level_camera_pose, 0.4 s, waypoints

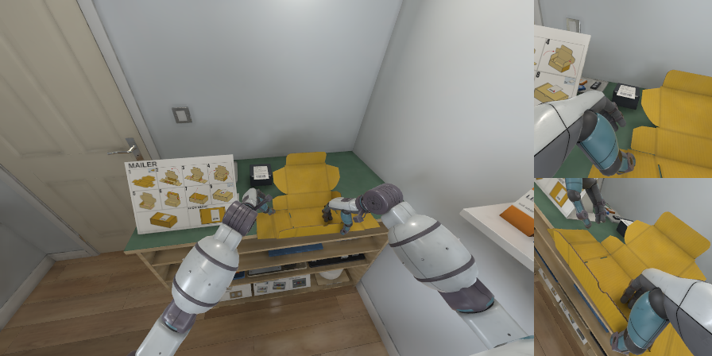R 290 624 471, 3 100 -6, -50 7 86, 61, tips 21 18 153, 30 101 154, 6 98 154. L 1 570 533, 56 75 37, 49 6 -87, 56, tips 21 -20 153, 30 -96 155, 6 -96 154. Base. Camera 1529, 0 62 78, 100 0 0
R573656368503600494450507586061t500500500i500500500m500500500 L500642383556575537549506413056t500500500i500500500m500500500 B500500500

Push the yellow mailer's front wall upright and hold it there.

R573657367504600492450509586060t500499500i500497500m500501500 L501648397555573541560501420057
